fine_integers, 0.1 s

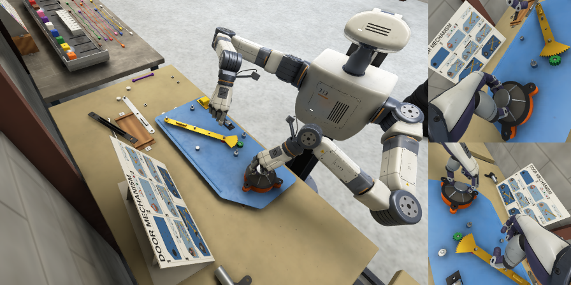R 421 -300 163, 0 0 -100, 91 42 0, 22, tips 16 21 107, 16 73 108, 6 44 74, -10 40 66, -21 39 59. L 467 -65 97, 0 1 -100, -75 66 1, 40, tips 15 -19 124, 24 -74 125, 6 -73 125, -10 -42 56, -22 -42 51. Base. Camera 979 69 826, -52 -37 -77, -64 77 6
42129,-30004,16293,-16916,-26456,25,2223,1618,2102,10659,1645,7290,10805,611,4360,7402,-978,4028,6564,-2126,3948,5920,46697,-6485,9683,-12939,28609,139,3958,1522,-1914,12432,2390,-7430,12532,600,-7315,12489,-1000,-4219,5599,-2183,-4172,5100,0,0,0

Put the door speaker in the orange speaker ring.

42111,-29998,16304,-16916,-26459,24,2228,1625,2069,10670,1632,7283,10808,614,4368,7326,-983,4046,6568,-2099,3947,5922,46622,-6583,9110,-12941,28608,139,2460,1817,-5026,11525,2163,-5724,12128,526,-5821,11992,-1049,-4169,5612,-2113,-4091,5181,0,-2,0
